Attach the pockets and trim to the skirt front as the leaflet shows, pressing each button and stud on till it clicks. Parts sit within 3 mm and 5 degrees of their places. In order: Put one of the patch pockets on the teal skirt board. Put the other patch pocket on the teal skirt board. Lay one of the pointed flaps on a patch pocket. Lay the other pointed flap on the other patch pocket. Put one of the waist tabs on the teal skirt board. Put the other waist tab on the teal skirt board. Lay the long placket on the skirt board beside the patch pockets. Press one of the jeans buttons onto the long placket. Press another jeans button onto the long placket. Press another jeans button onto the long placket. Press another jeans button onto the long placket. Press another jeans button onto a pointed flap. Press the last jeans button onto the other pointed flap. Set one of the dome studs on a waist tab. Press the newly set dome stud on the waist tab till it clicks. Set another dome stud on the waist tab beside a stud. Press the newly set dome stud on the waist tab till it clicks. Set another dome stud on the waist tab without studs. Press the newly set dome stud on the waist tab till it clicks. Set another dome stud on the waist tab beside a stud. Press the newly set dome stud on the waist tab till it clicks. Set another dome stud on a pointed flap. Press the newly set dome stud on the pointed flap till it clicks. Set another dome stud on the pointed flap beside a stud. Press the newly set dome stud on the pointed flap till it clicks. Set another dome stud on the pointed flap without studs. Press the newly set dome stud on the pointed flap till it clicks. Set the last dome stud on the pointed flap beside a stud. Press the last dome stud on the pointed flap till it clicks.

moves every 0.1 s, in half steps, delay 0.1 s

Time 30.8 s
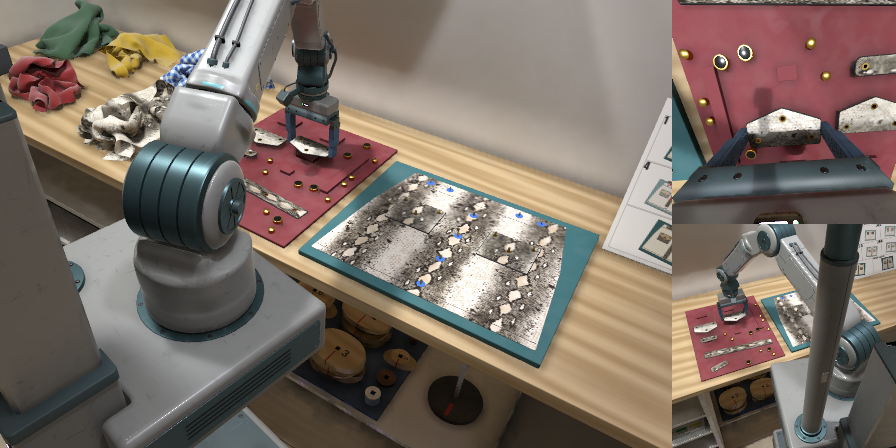C540 R490669525499600501416499554103e484553458

R587474434499500502500
R591486432
R592492430
R593498428
R592500430500498500500
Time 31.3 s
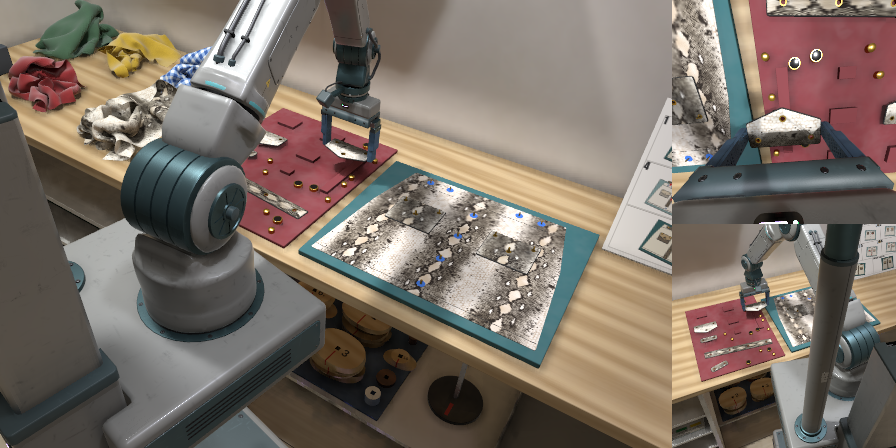C540 R512663509499600501416498554103e496544447

R594504431
R592506430
R590508434498500499500
R585510435
R572512444
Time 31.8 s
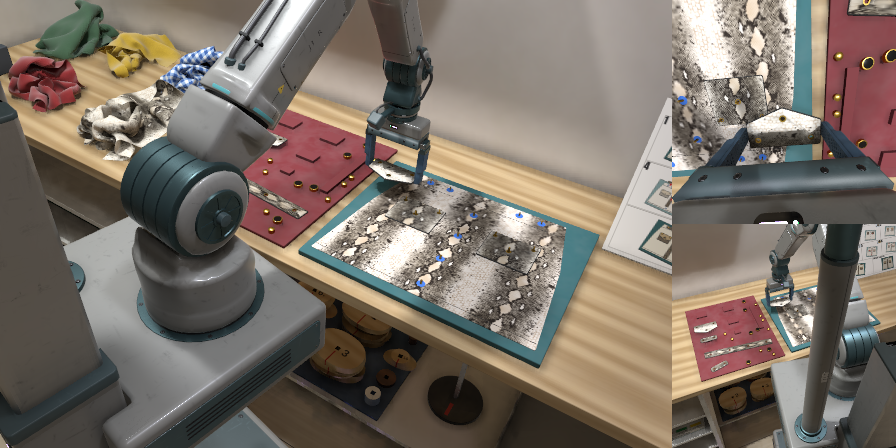C540 R535664492499600501415498553103e509542437

R559512455
R539508471
R524506481
hold
R505502496500498500500
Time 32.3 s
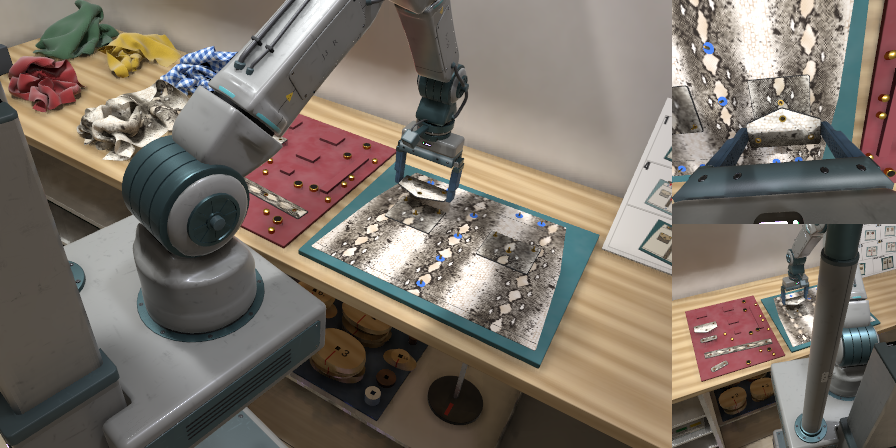C540 R549666482499600501415499553103e516543431

hold
hold
hold
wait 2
R492512493
R486524488
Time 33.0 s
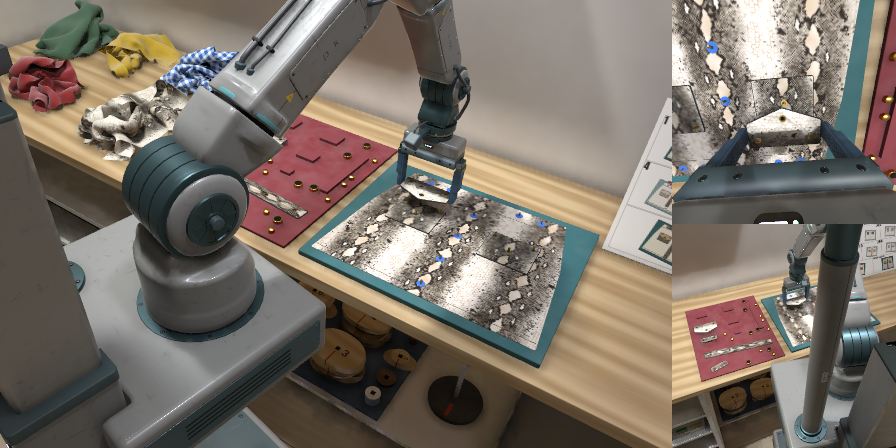C540 R549666482499600501415499553103e517544431

R488532489
R497530494
R499526497
R500522500
R500518500
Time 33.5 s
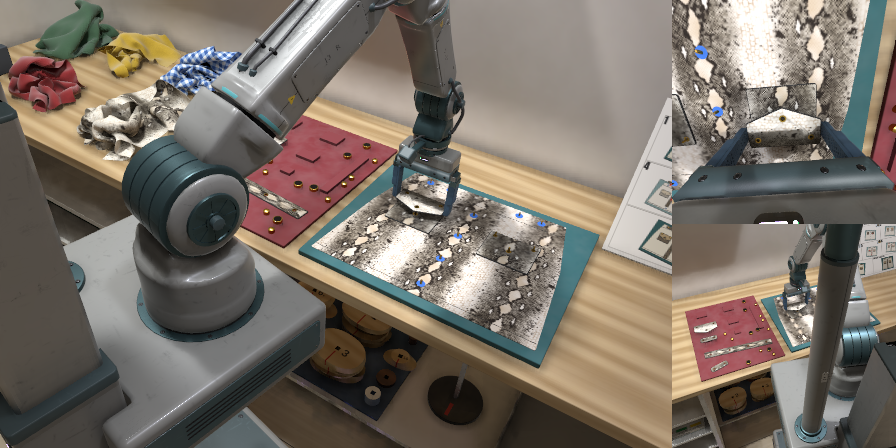C540 R547673480499600501415499553103e518546433

R500516500
hold
hold
R500500500
hold
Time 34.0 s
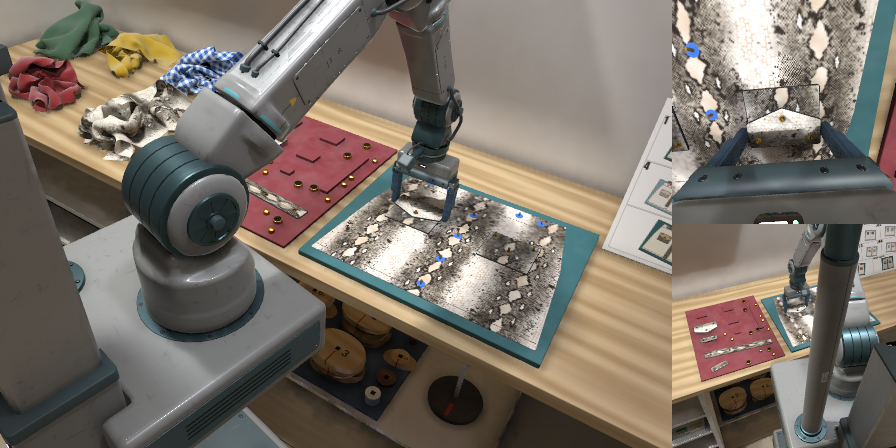C540 R547676480499600501415499553103e518548434

hold
R500500500500500500510
hold
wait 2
R497490501e502494492
R493470505
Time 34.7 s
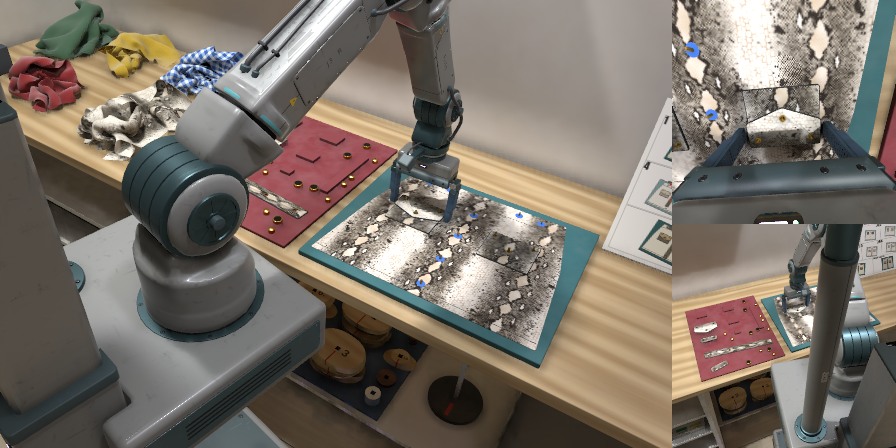C540 R547676480499600501415499553110e518548434

R476452519
R451448539
R428458556
R418470564500502500500
R414480567
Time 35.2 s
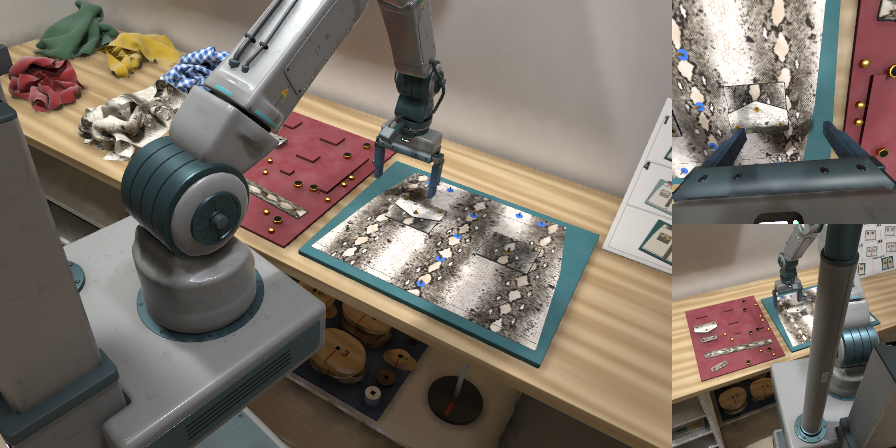C540 R537666488499600501415499553110e512542434

R412486567
R411492569
R411494569
R411496569
R412498567502502501500
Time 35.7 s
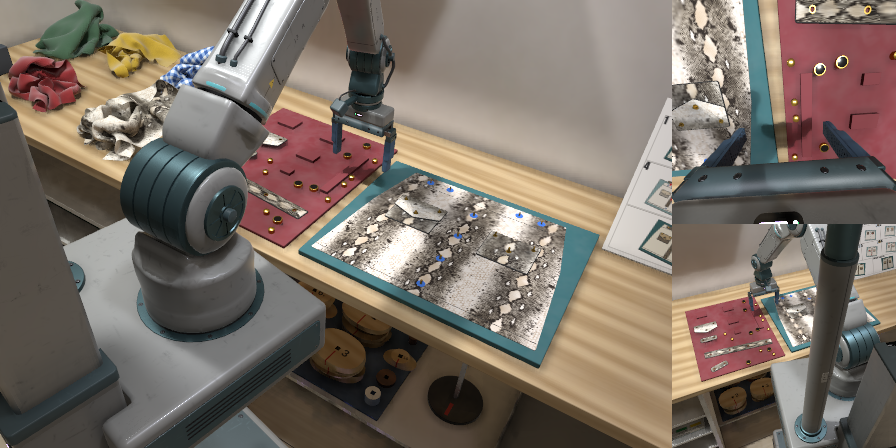C540 R514663505499600501415499553110e499542444

R410502566
R412502567
R411502569
R412504567
R412506567
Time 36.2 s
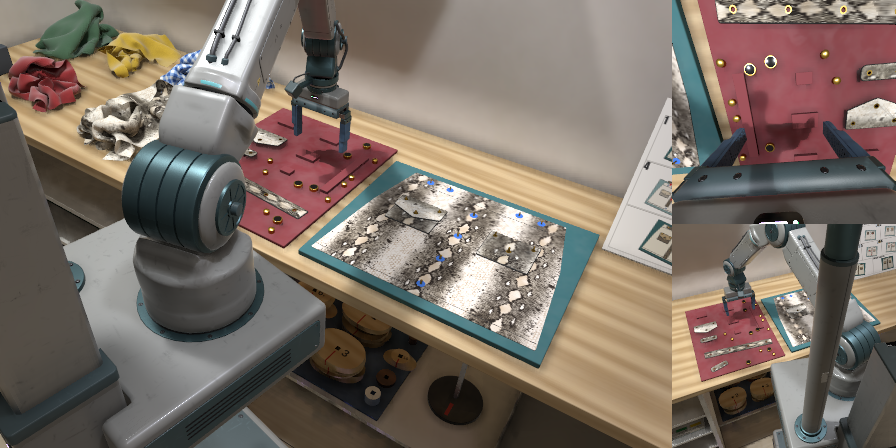C540 R492663522498600501416498554110e486547454

R410508566
R412508567500502500500
R414508564
R424510558
R436510549
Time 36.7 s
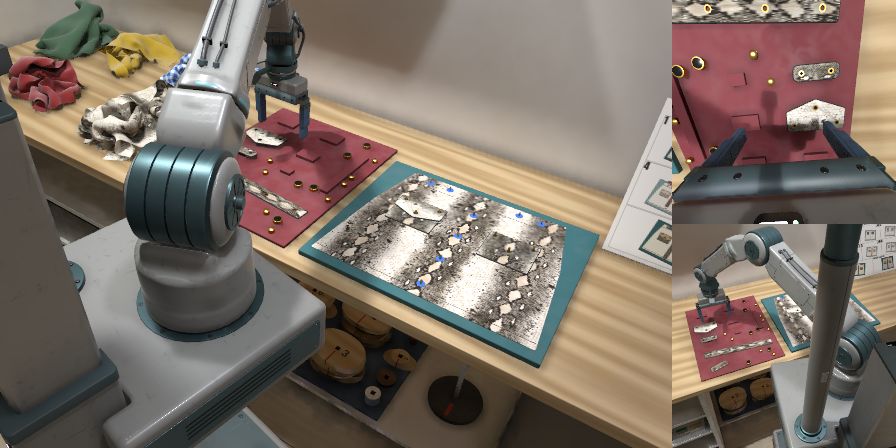C540 R470665538498600500417499555110e473558463

R453508535
R468504524
R484502512
R494500506
hold
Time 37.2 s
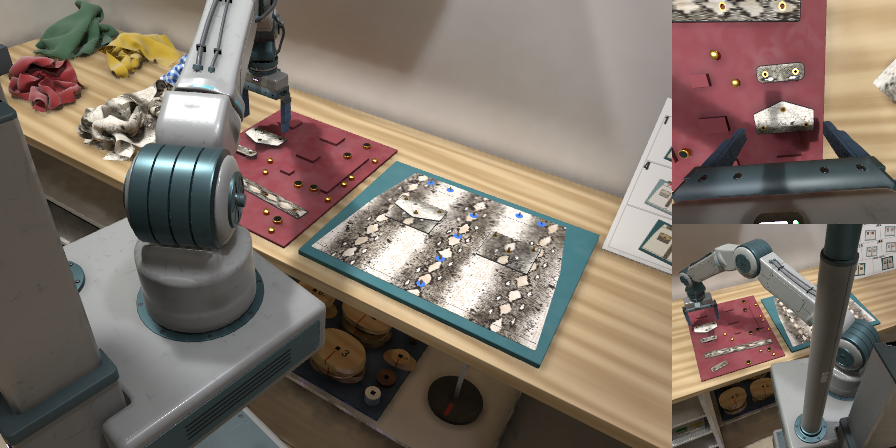C540 R460667545498600501417498555110e466566468

hold
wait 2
R501516498
R499532497
R499540497
R500536500
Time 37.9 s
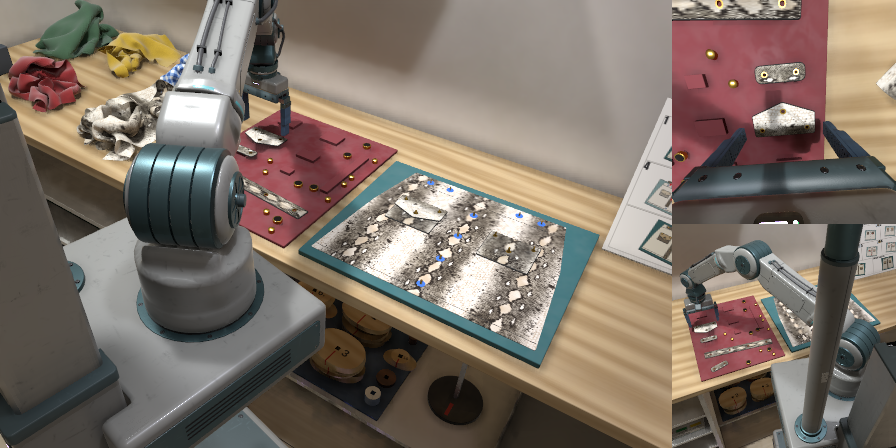C540 R460670545498600500417498555110e466568468

R500528500
R500522500
hold
hold
R500500500
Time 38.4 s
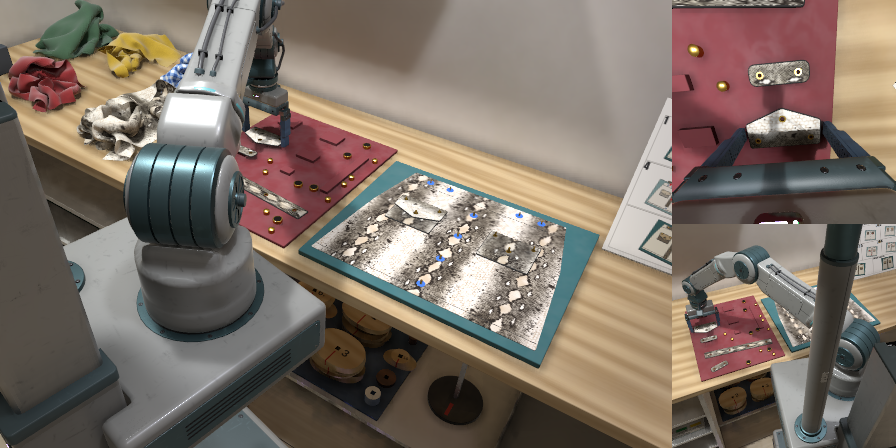C540 R460676545498600501417498555110e466572470

R500500500500500500482
hold
hold
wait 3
R506478494
R516458488
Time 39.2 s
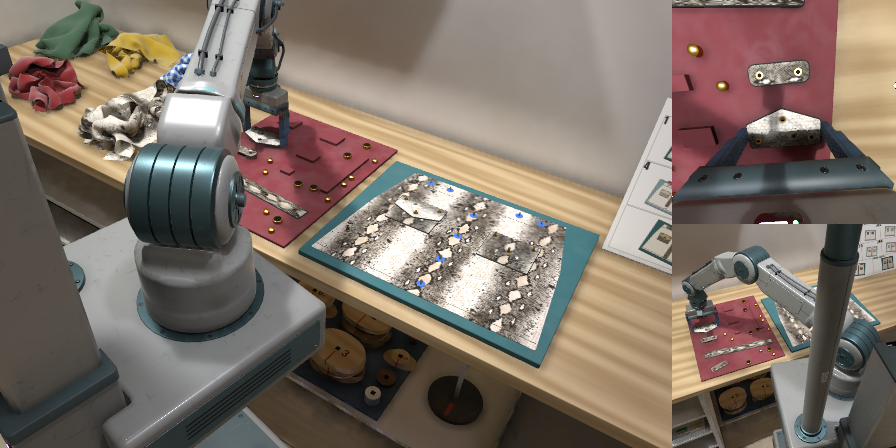C540 R460676545498600501417498555103e466572470

R543448472
R569456454
R588466442
R592474435e561440461
R593484433
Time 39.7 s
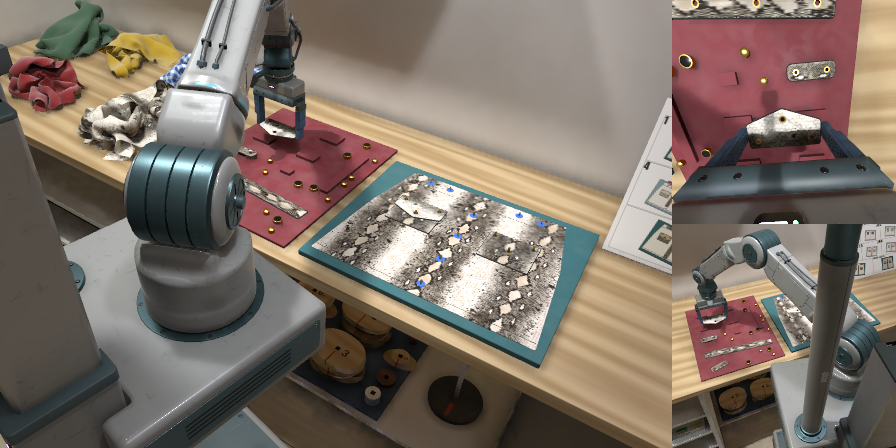C540 R472666537498600501416498555103e473559463

R594488434
R594492434
R594492436
R594494434
R594496434
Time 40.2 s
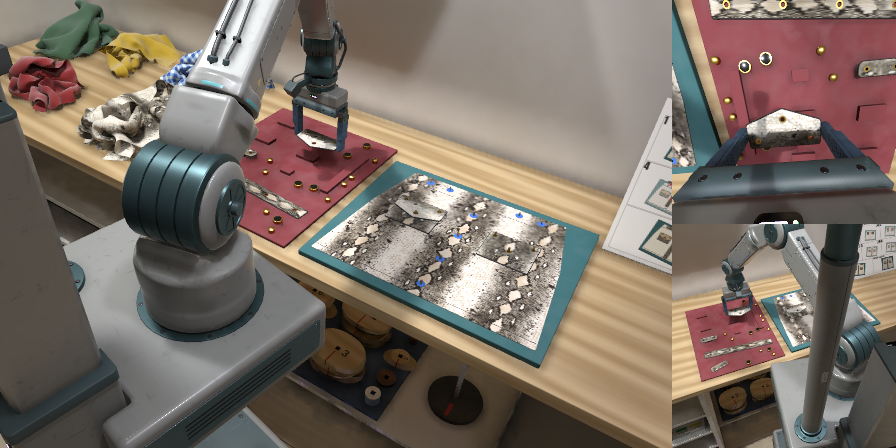C540 R496663521498600501416498555103e487548454

R594498434
R594498436
R594498436500498500500
R594500434
R594502434
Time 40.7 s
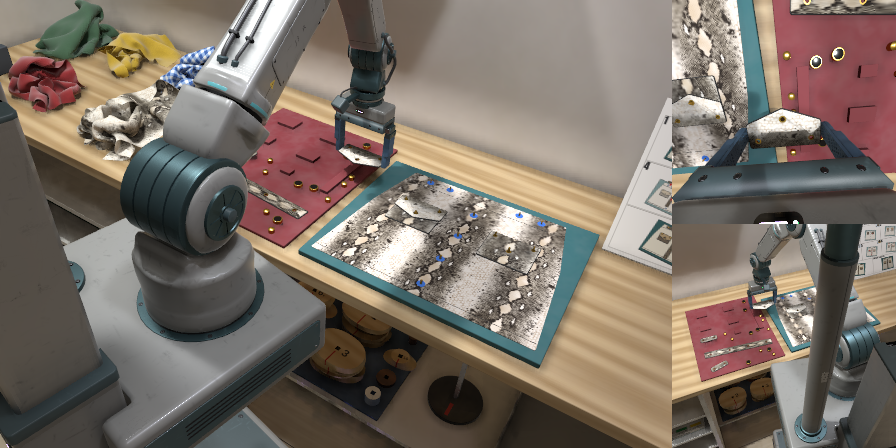C540 R519663505499600501416498554103e500543444

R594502436
R594500436
R592502435
R593502433
R594504436
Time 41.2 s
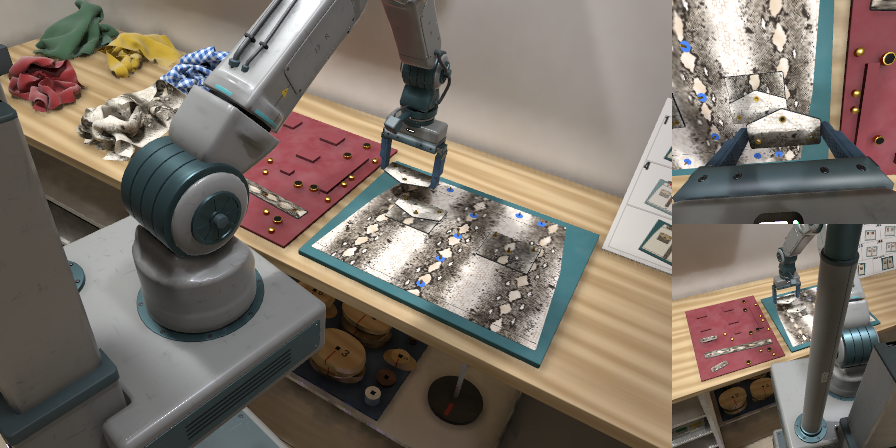C540 R543663488499600502416498554103e513542434

R594504436
R594506436
R592506435
R594506436
R591508436499500497500
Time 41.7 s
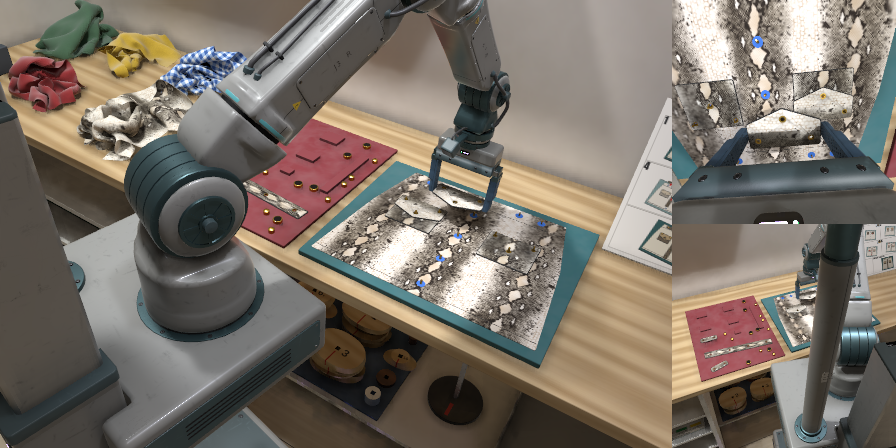C540 R567664472499600502416498554103e525546423

R587508439
R574508450
R559506460500498500500
R539504471
R526502482
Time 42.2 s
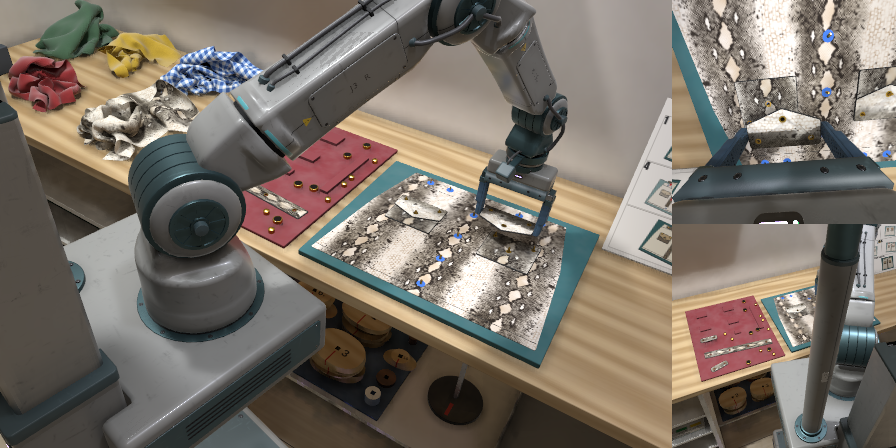C540 R587666458500600501416499554103e534552415

R511502492
R504502497
hold
hold
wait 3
R496512491
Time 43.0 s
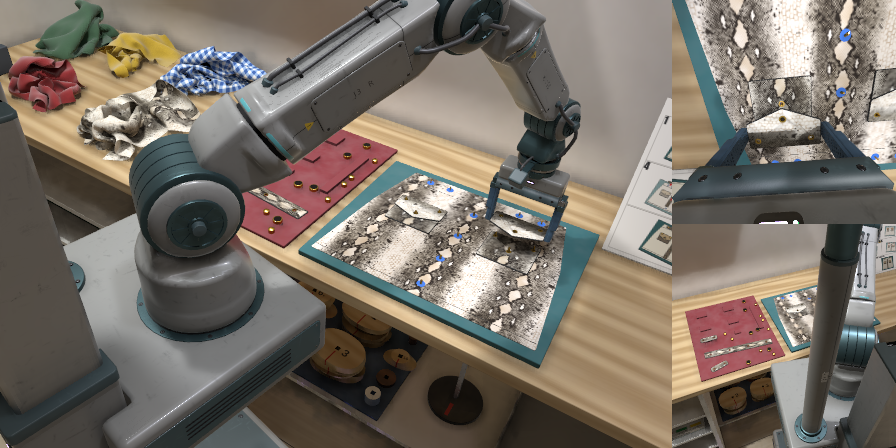C540 R590667456500600501415499553103e536553414

R493524484
R493532484
R497530494
R498526499
R500520500
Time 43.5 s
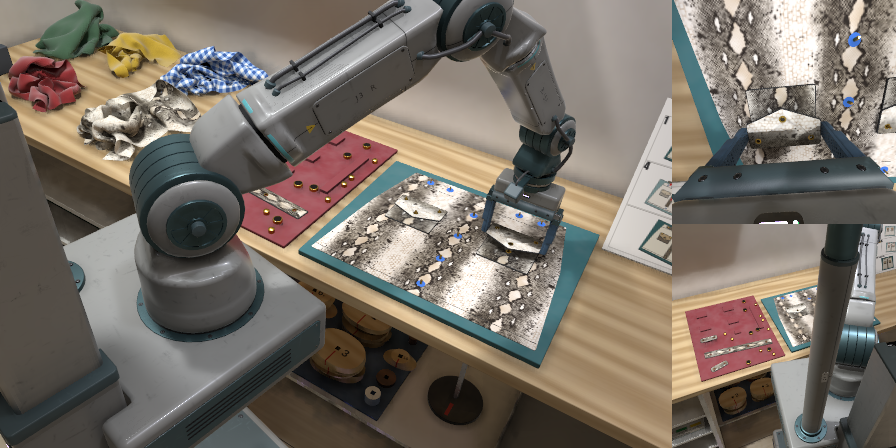C540 R589673453500600501415499553103e537555413

R500516500
R500514500
hold
R500504500
R500500500
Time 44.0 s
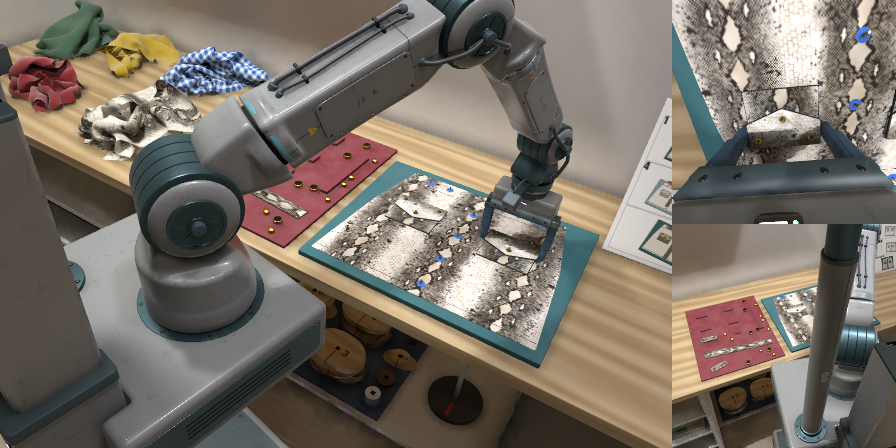C540 R589676453500600501415499553103e538557414

hold
hold
R500500500500500500510
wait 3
R496488503
R490470506e491478491
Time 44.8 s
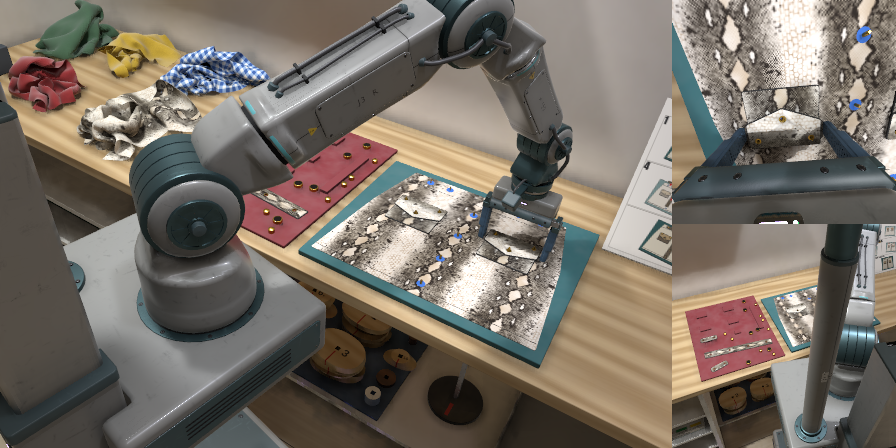C540 R589676453500600501415499553110e538557414

R470454517
R440454533
R414462548500500500480
R402472553
R402480553
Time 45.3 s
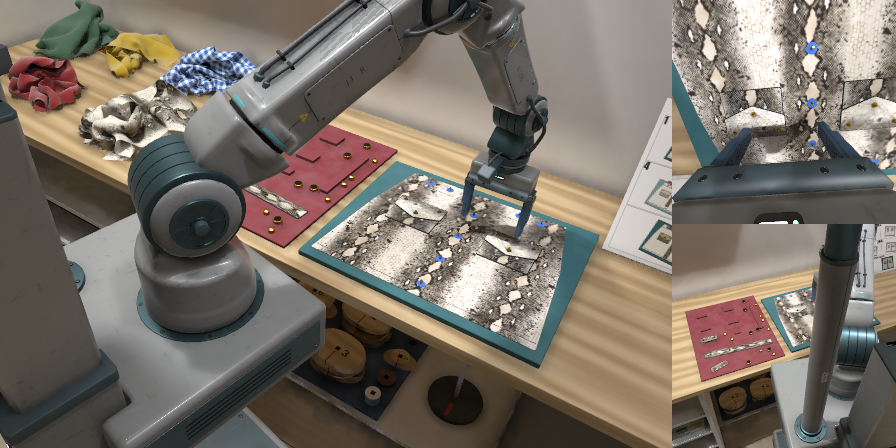C540 R576667461500600501415500553090e531548416

R402486553
R401490554499502502500
R401492554
R400492556
R398496555
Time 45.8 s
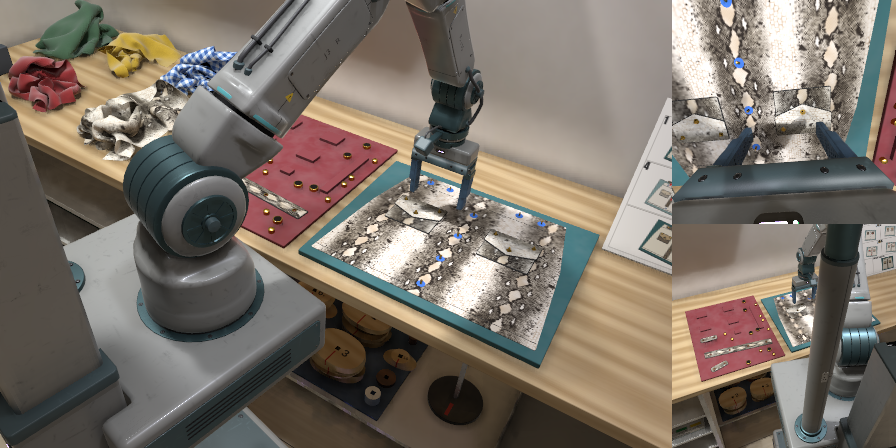C540 R551664474500600501416499554090e518540425

R398496555
R401498554
R401498554
R401498554
R400500556502500501500
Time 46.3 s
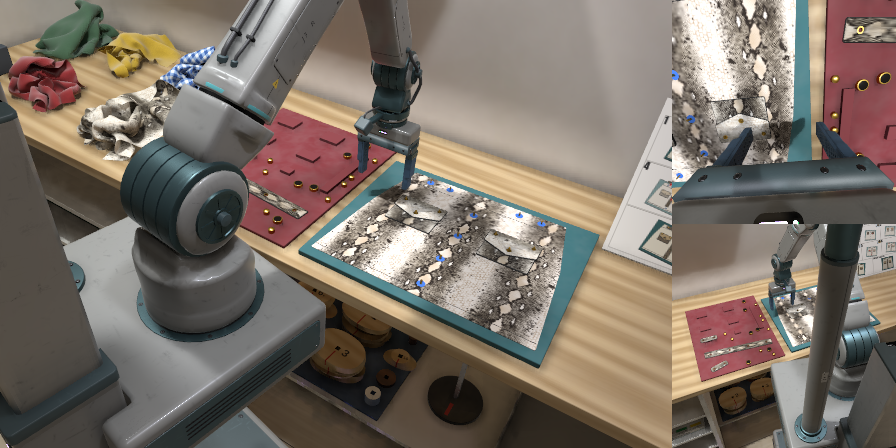C540 R525663488500600501416499554090e505537435

R400502556
R401502554
R399502553
R398502555
R400504556
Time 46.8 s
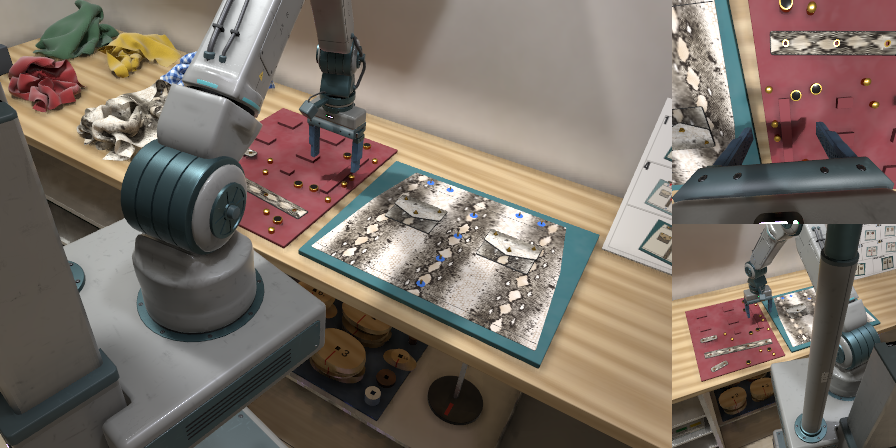C540 R500663502499600501416499554090e491538444

R400504556500502500500
R401504554
R398504555
R401506554
R401506554
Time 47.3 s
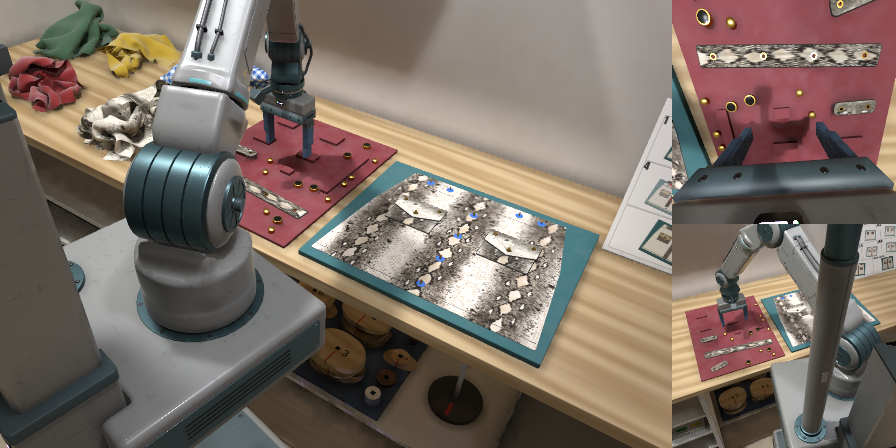C540 R474664515499600501417499555090e476542453

R404508552
R414508548
R427508540
R447506530
R464504519
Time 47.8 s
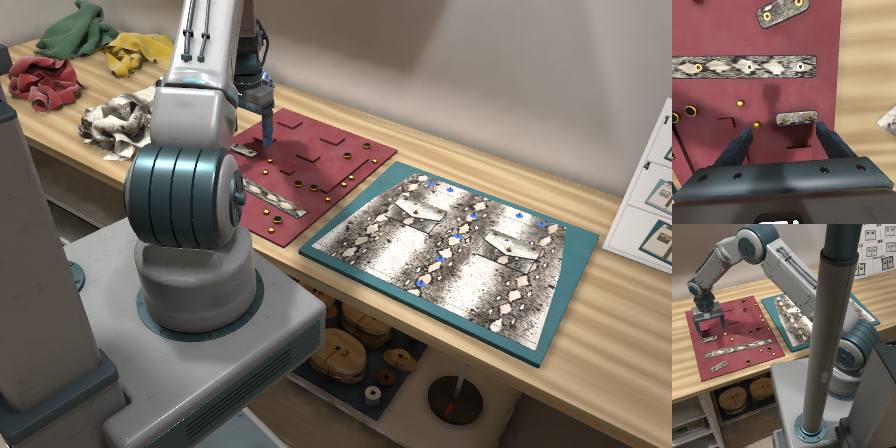C540 R453666527499600501417499555090e463550460

R482502511
R493500505
hold
hold
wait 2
R500516500
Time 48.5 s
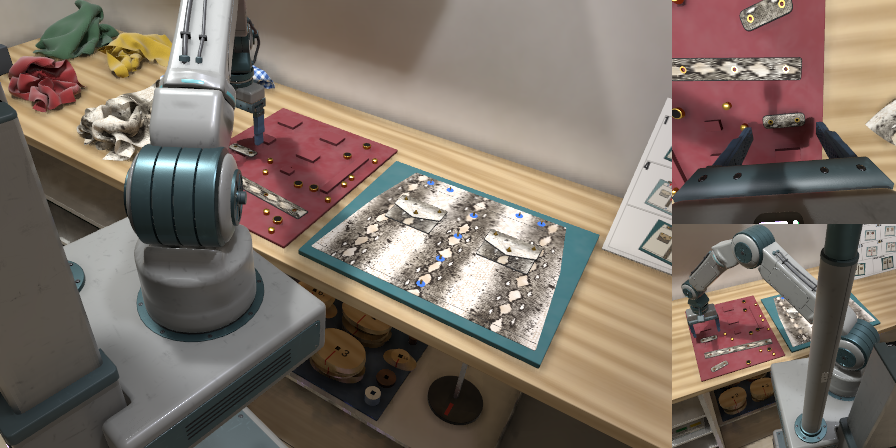C540 R449667529499600501417498555090e460553461

R500530500
R501540498
R501536498
R499528497
R500520500
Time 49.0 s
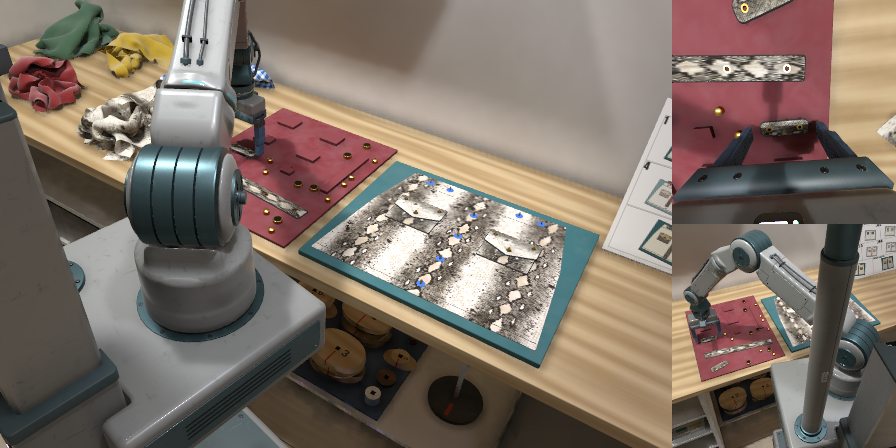C540 R449674529499600501417498555090e460556463

R500510500
hold
hold
R500500500500498500472
hold
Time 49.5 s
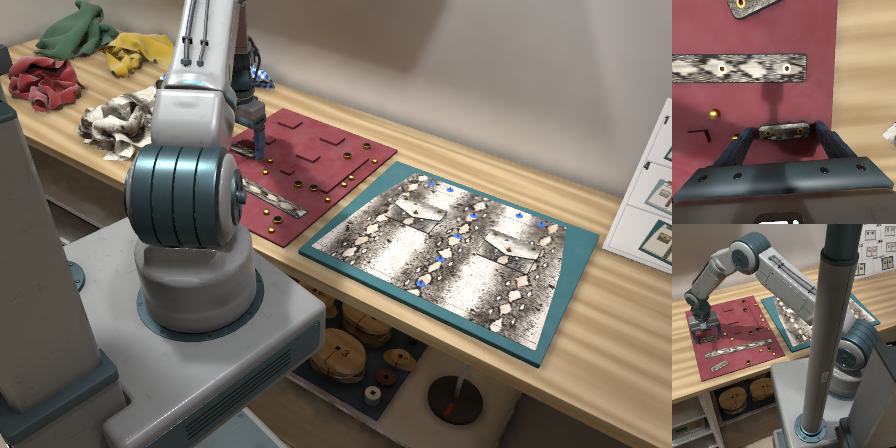C540 R449676529499600501417498555090e459558464

hold
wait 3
R505476498
R518456496e520470484
R552444488
R584454481
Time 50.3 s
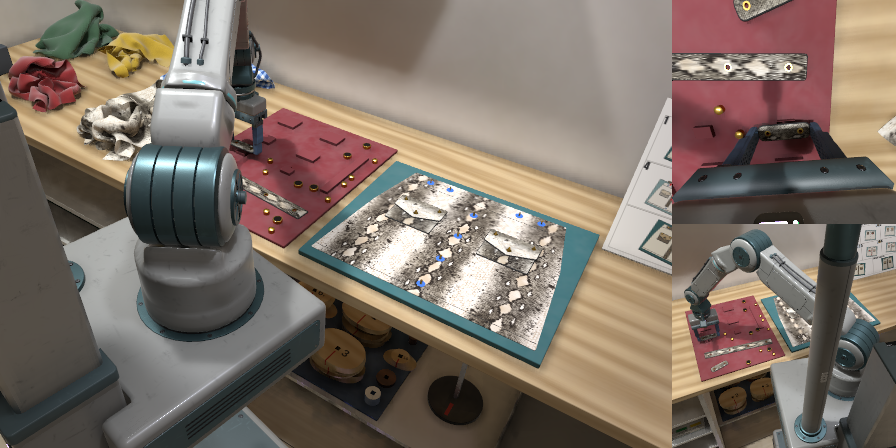C540 R450672529499600501416498554073e461555463

R607466477
R610478475
R616486473
R616490473
R616494473
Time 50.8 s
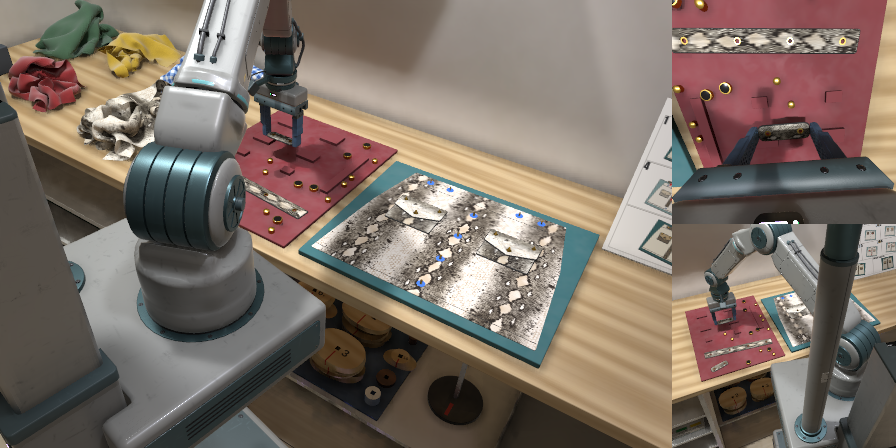C540 R475664523499600501416498554073e476547457

R616496473
R616498473
R616500473
R615502475
R615502475500498500500
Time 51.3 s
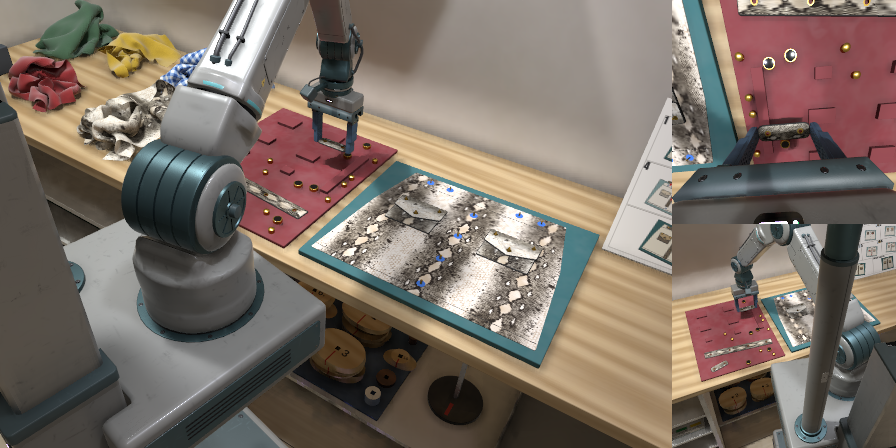C540 R504663517499600501416498554073e491547451

R616504473
R614506472
R615506475
R615506475
R612508476
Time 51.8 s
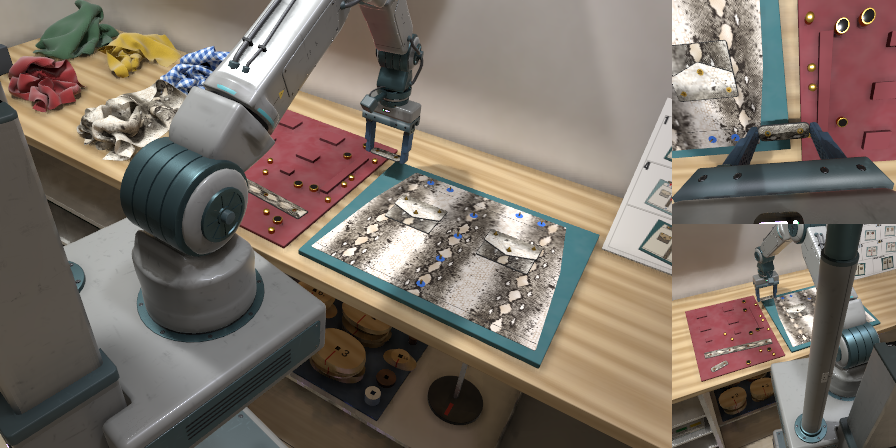C540 R533664510499600501416498554073e507551446

R608510476
R591510480499498497500
R574510482
R550506489
R533504494
